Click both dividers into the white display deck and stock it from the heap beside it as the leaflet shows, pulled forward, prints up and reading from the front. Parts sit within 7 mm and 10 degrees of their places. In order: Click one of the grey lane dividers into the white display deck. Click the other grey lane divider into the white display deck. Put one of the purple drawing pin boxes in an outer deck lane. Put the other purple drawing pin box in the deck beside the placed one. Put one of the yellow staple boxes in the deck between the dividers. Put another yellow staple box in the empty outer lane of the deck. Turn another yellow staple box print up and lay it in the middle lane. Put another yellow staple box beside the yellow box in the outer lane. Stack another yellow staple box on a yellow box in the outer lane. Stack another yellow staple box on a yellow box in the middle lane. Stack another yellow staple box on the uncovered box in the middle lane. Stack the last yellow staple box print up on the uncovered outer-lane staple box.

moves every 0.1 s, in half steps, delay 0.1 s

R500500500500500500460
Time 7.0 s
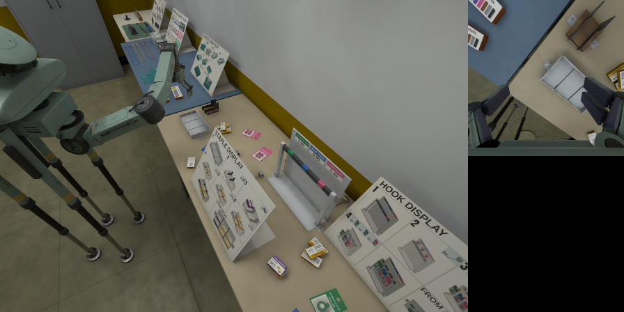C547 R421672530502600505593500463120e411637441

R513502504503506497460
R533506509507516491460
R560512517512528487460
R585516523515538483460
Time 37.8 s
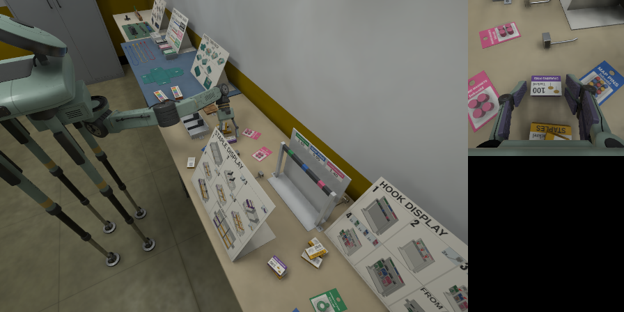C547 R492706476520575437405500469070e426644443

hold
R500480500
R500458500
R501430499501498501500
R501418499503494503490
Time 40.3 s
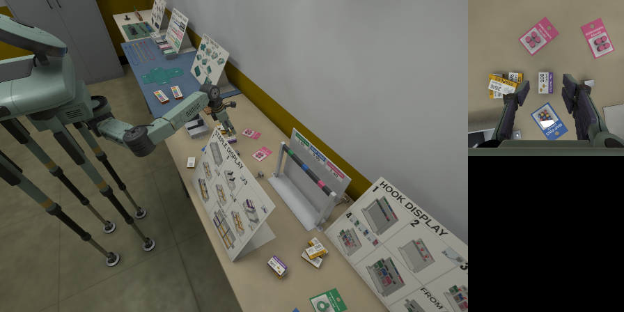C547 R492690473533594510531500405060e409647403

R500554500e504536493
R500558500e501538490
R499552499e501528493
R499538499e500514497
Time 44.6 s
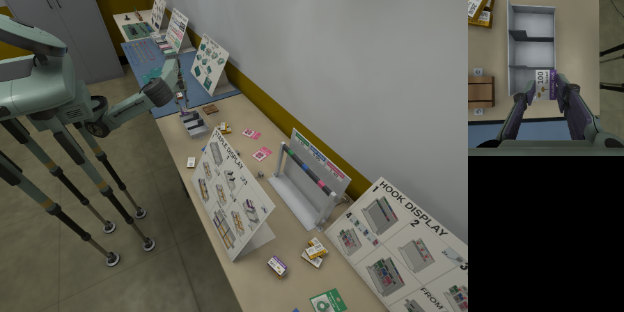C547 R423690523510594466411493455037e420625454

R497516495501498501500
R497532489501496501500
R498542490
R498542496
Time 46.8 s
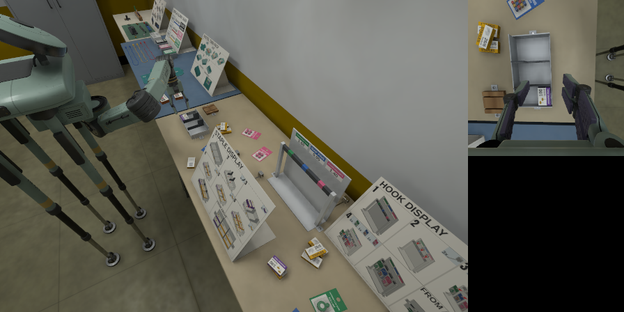C547 R426678501520597488409514461060e407626414

R518456390521514489500e418540379
R518456390515514492500e419542398
R516456389512516495500
R515456387507516495500e411516431
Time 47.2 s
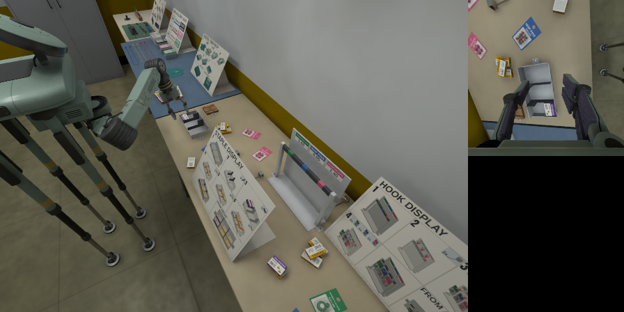C547 R430670480527596500407525472060e394633395

R518456387503518497500e411498447
R517458394497516497500e409474464
R513464407496514499500e426476477
R510472429496512499500
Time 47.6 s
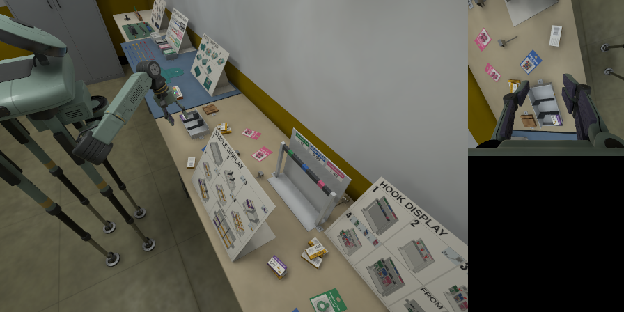C547 R434659454529596499405529485060e372632381

R508480449497510500500
R506490473
hold
hold
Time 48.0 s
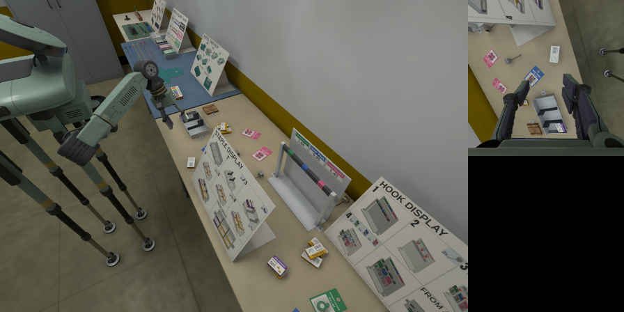C547 R435656445529596497405529490060e369632380

hold
B501499499
B501496497
B502491495
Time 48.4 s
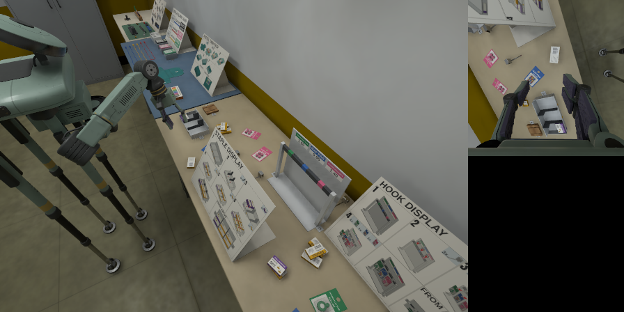C547 R435656445529596496405529490060e369632379

B503485492
B504480489
B504476485
B505472483
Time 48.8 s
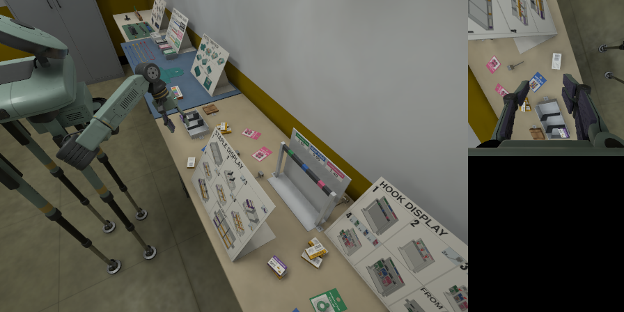C547 R440656436529596495405529493060e372632371

B506468481
B506464479
B507461477
R500500497 B507460477
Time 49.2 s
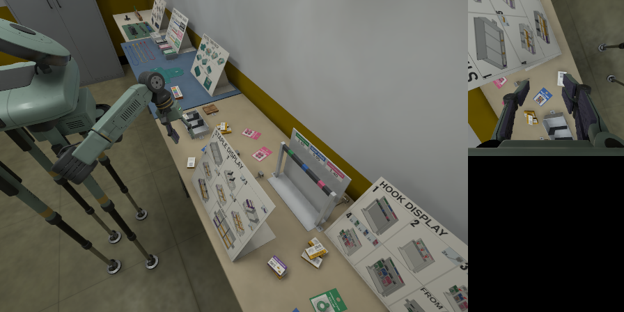C547 R448656415529596494404529498060e377632353

B507459476
B507457474
B508456473
B508455473
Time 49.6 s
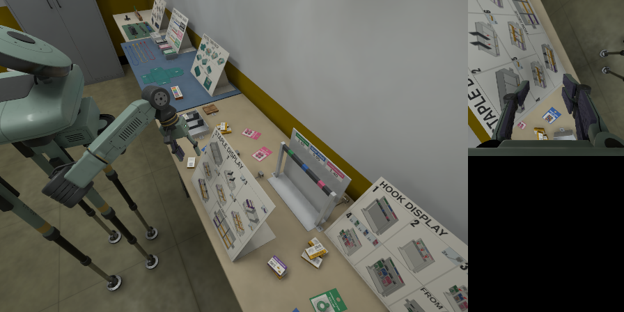C547 R457656389528596492404529505060e381632332

B508455474
B507457475
B507459476
B506461477
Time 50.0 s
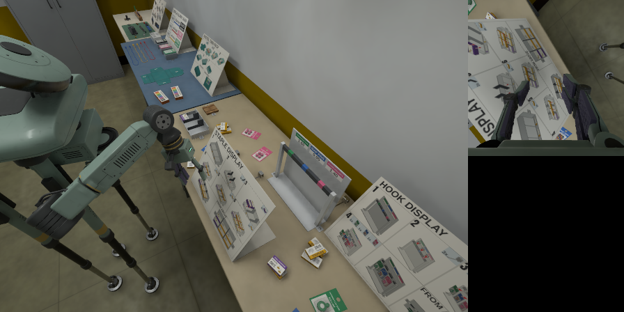C547 R464656361528596490405529513060e384632310

B506464479
B506467480
B506471482
B505475485
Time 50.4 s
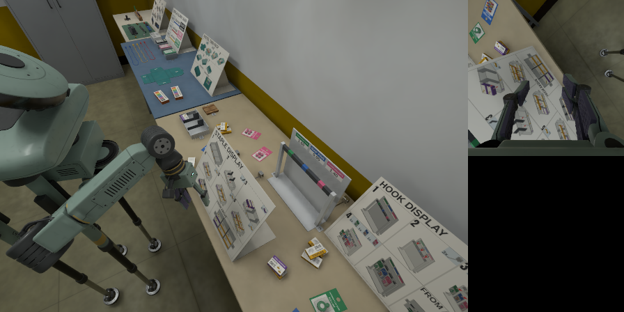C547 R468656338527596488406529519060e386632293

B504479488
B502484491
B502489493
B501494496
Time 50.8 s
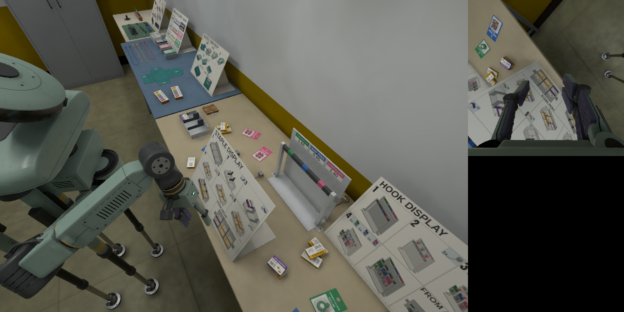C547 R470656325526596487407529522060e386632285

hold
hold
hold
hold
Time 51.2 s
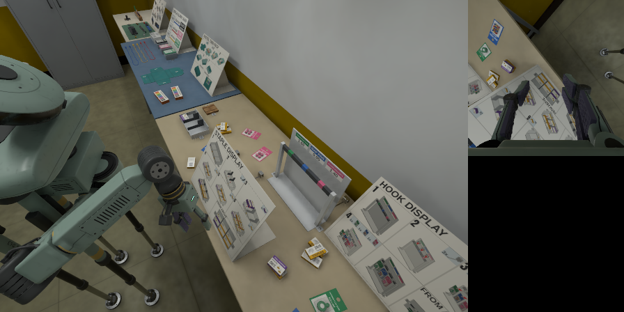C547 R470656324526596487407529522060e386632284

hold
R520506493498494499500
R547512487496488500500
R576522477495480502500
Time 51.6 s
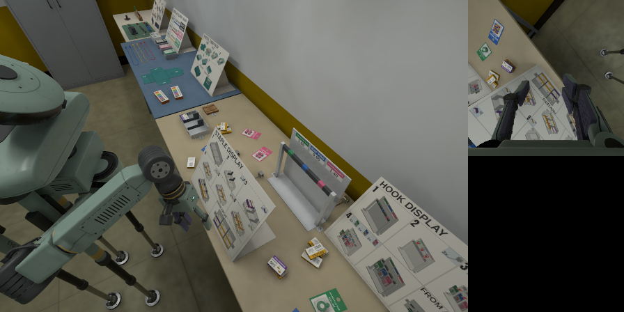C547 R473656323527595487406529519060e389633284

R599530469493474501500
R612536464492470499500
R619538462490468498500
R617538462488466502500
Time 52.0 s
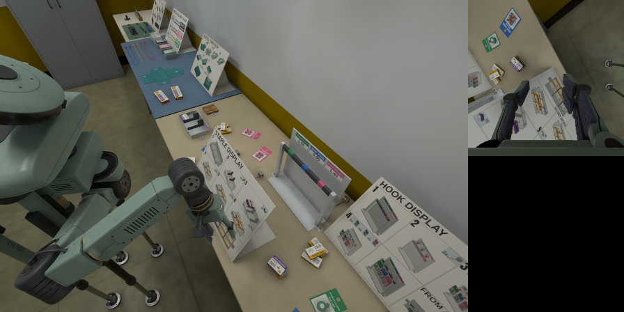C547 R491662317528595487404528502060e400635284

R618538460490464504500
R617540457492460510500
R616542455494456515500
R602540457498454521500
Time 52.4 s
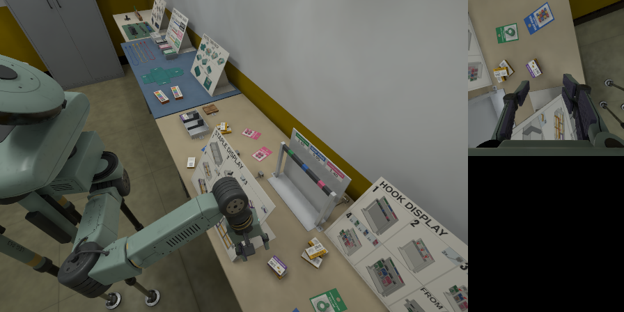C547 R519671308525596489407521471060e425640291

R586536460502452527500
R563540478504454528500
R539552511506456526500
R516554535507466520500
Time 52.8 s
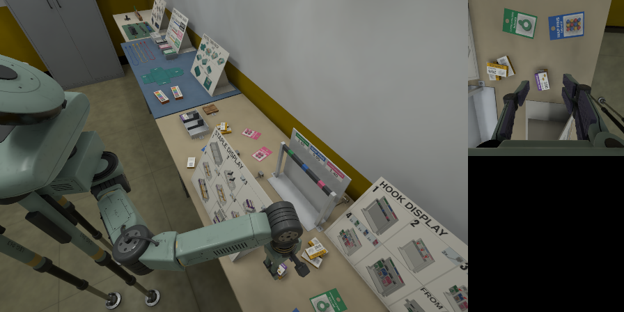C547 R535680302507600498419504441060e446644305

R495540543503482510500
R487520531499494502500
R491506516500498500500
R498502504
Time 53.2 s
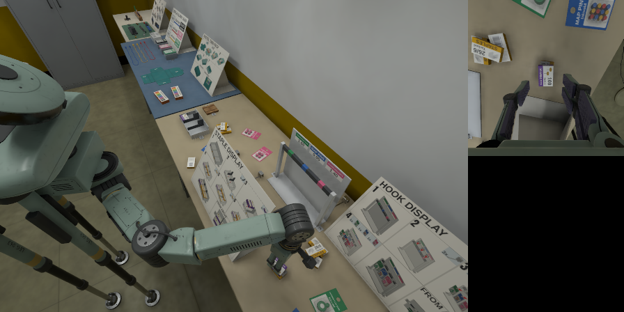C547 R535687310500600500427500432060e447647305

hold
hold
R500516500
R500536500
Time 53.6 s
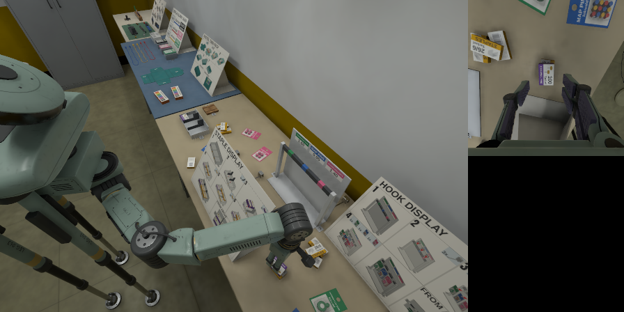C547 R535687310500600500427500432060e447647305

R501554498
R501558498
R500552500
R500538500
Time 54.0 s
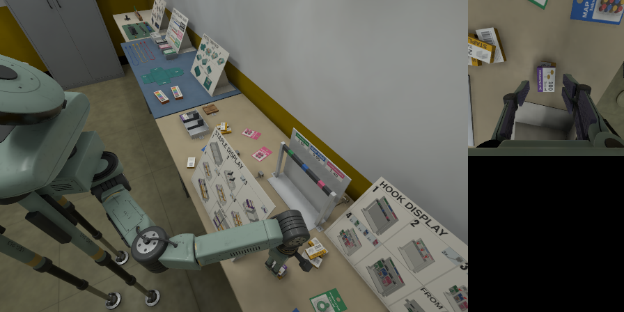C547 R535698310500600500427500432060e446653302

R500518500
R498506499
hold
R500500500500498500460
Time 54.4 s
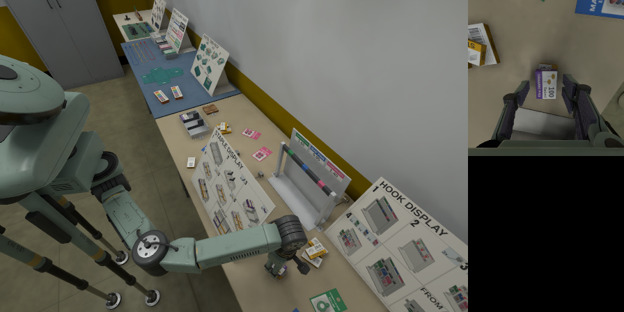C547 R535702310500600500427500432060e446654302

R500500500500498500460
R500500500500500500460
R500500500500502500460
R500500500500500500460
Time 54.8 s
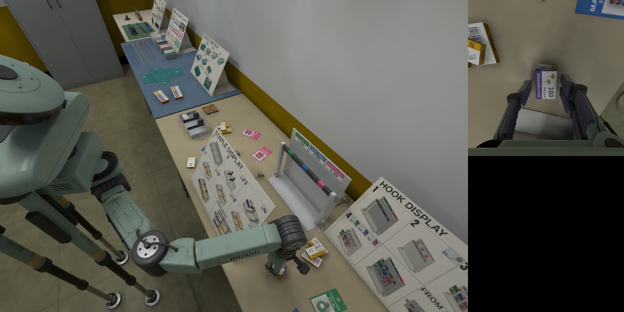C547 R535702310500600500427500431044e446654302

R500500500500500500460
hold
hold
hold
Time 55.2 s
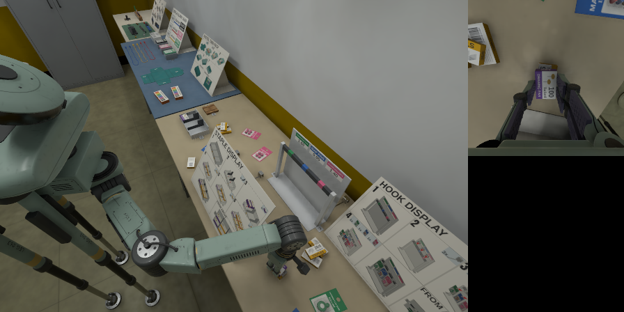C547 R535702310500600500427500431037e446654302

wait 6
R499500502
hold
hold
hold
R500478500
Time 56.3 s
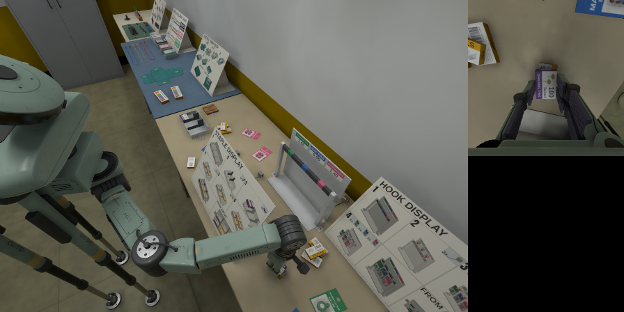C547 R535702310500600500427500431037e445654302

R498452499
R486424492496496498500e487468499
R466414482495492496500e468464483
R433428468490484492500
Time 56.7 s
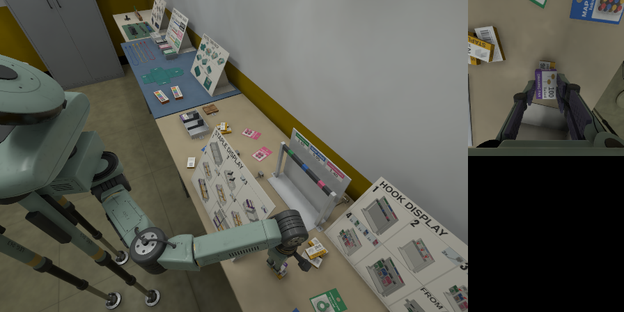C547 R533691309501600499429500430037e443648301

R402450460487476488500
R384462466486470488500
R381462484487466490500
R382462508487462495500
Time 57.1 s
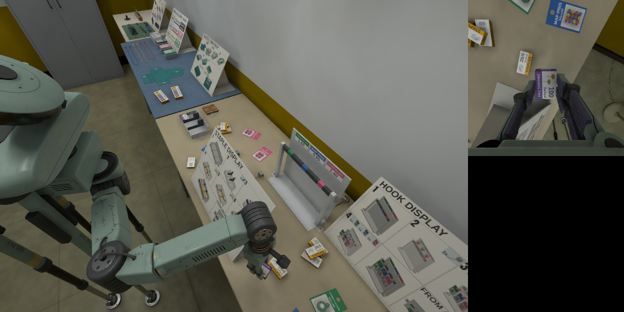C547 R515681302511599491440499420037e423644289

R382462529486458497500e382464477
R393466555487456499500e402464490
R402470576490456504500e430474497
R417474591493456508500
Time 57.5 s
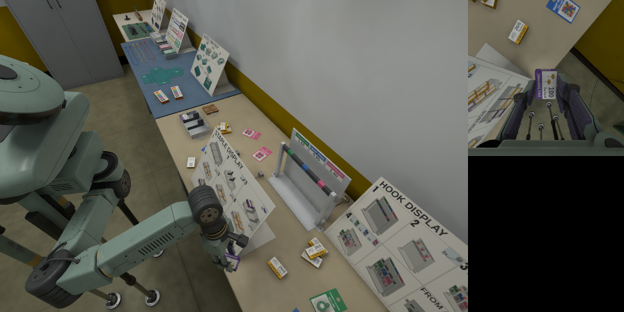C547 R488672309520597484470491405037e396637283

R429478600494458508500
R437480610496460509500
R443480617496460509500
R452482623498460510500
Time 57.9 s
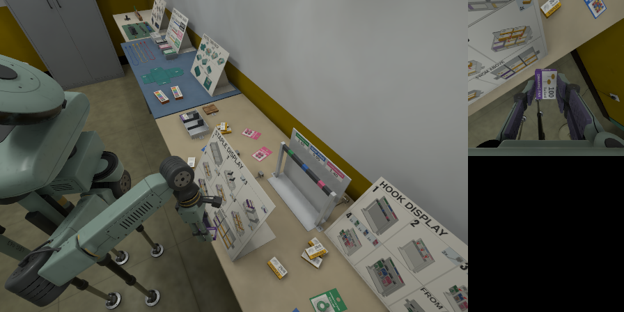C547 R473667331520597485500484401037e395633284

R458486623500462511500
R462486623501464509500e574476526
R465486628503464510500e588478532
R467488629503466510500e599478543
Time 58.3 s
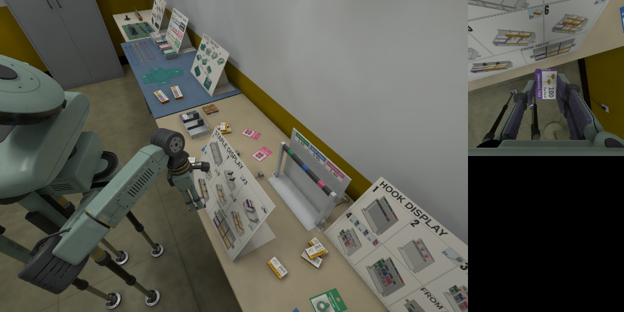C547 R464664353518597487524483404037e404628288

R467488629503466510500e601474554
R467488627503464510500
R467486627503464508500e588464575
R467486629503464508500e605482586
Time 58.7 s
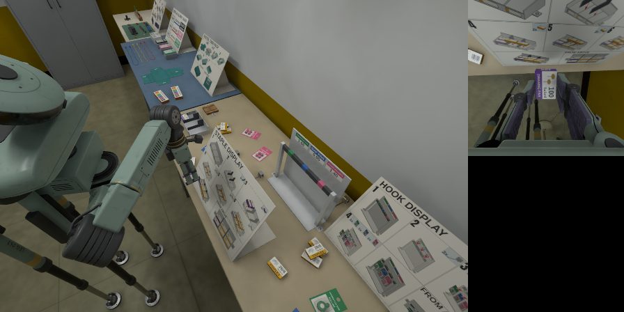C547 R456661383514599492551486415037e429619304

R467488627503466508500e616502597
R469488628503466508500e609506608
R467486629504464506500e605514623
R467486629504464506500e583506625
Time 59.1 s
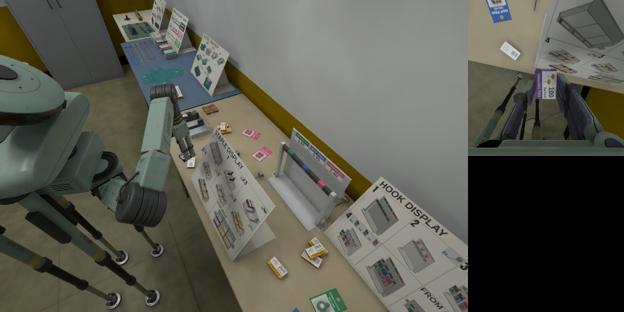C547 R448658409511599495571489431037e451619327

R467488629505464504500e569508632
R465488626505466504500e554510632
R466488624507466505500e536506627
R468490625505464504500e519496622
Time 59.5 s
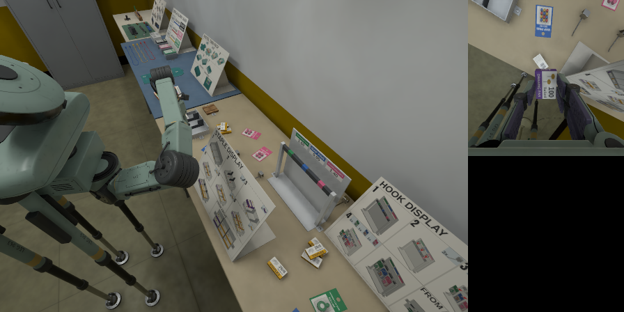C547 R441656436508600500587493451037e462620356

R469492628505464504500e506496622
R470496630505464504500e499502623
R474502628505464504500
R475508628505462504500
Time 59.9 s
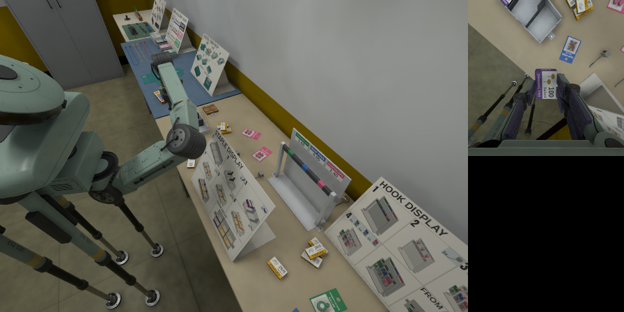C547 R434654462504600503597497475037e461620382

R477516631505462504500
R482524629505462504500
R488532625503462503500
R494544621500462504500
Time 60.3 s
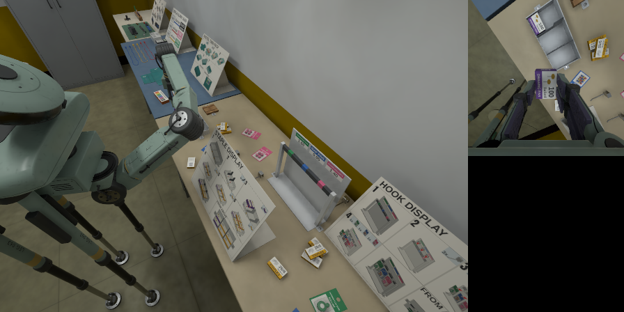C547 R429657486499600504600501500037e457624402

R498558616500462504500
R506574606500464506500
R515584595498466506500
R522590578495470507500
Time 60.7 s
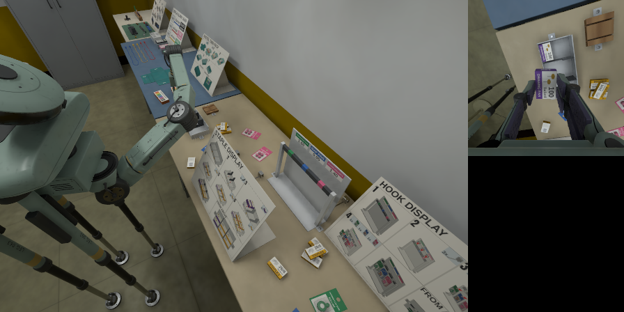C547 R428671512493600501595506530037e445636428

R526590563495476507500
R524574542496482505500
R520554525497488501500
R513528512500494500500
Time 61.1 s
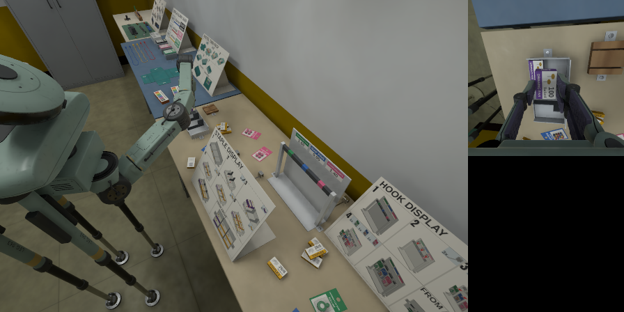C547 R432688524489599494588513545037e437646439

hold
hold
hold
R497516503
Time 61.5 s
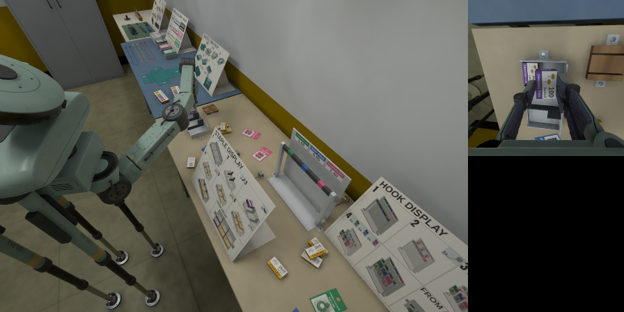C547 R434690525489599495588512546037e437646439

R492532503
R492544503498500499500
R497542501
R500534500
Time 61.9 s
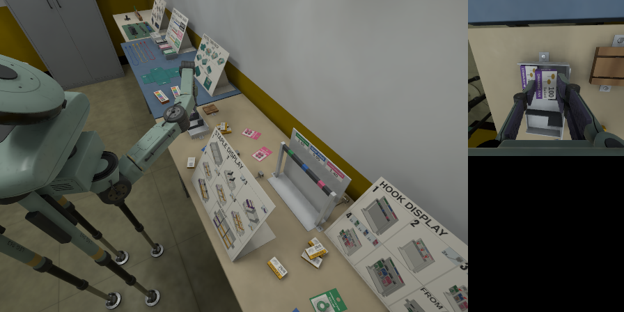C547 R432697525489599494588512546037e438650440

R502526501
R502514501
R500506500500500500510
R500500500500500500505
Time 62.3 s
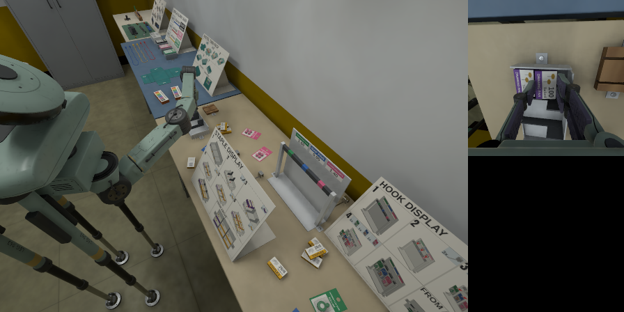C547 R432702525489599494588512546037e438652439

hold
hold
hold
hold
R500476500
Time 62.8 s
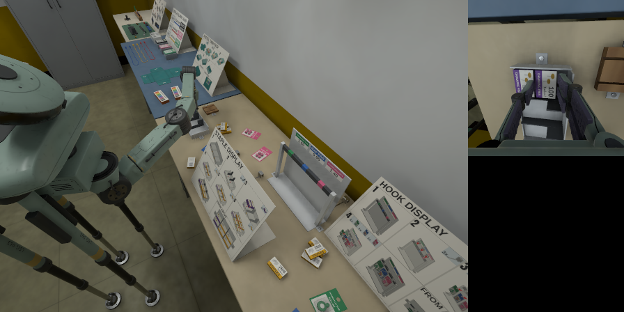C547 R432702525489599494588512546042e438652439

R498450499502500501516
R495418496505500498500
R492398488508498497500
R483386473515498491500
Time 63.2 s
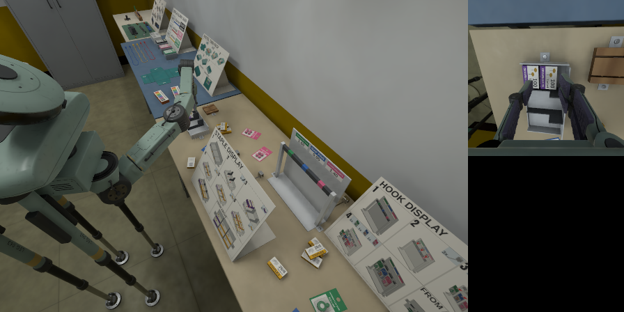C547 R432686524490599497588510547056e438644438

R475388455522500488500
R480396433522508488500
R487406415520516489500e553430396
R496424403514524493500e549448397
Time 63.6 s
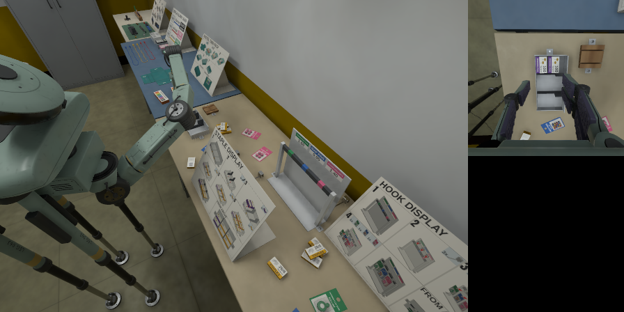C547 R428664511500599513590494543058e450630420

R504434391510530496500e549472397
R514448382509536499500e547484396
R519462380506540500500e537482394
R525472376503544503500
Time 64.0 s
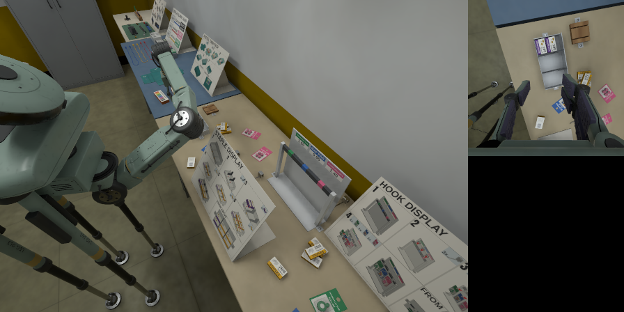C547 R430652487507597521598489518058e459624397

R528478375500546504500
R530486374498548506500
R532492375498550506500
R535498372498552506500
